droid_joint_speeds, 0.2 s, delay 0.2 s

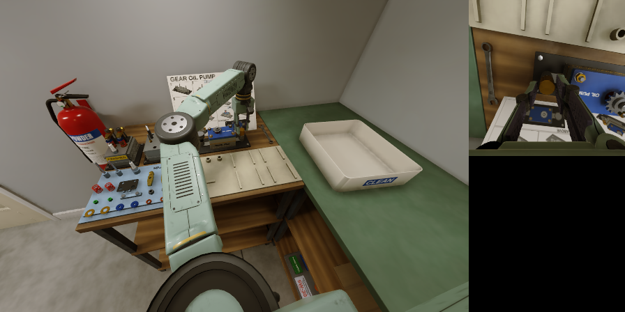R joints -9 101 86 60 82 99 124, 828 -233 82, 0 0 -100, -9 100 0, 33. Torso joints 599. Camera 234 -23 512, 68 -20 -70, -28 -96 0

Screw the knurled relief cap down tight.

[0.00, 0.04, 0.07, 0.00, -0.08, -0.04, -2.01, 0.72, 0.000]
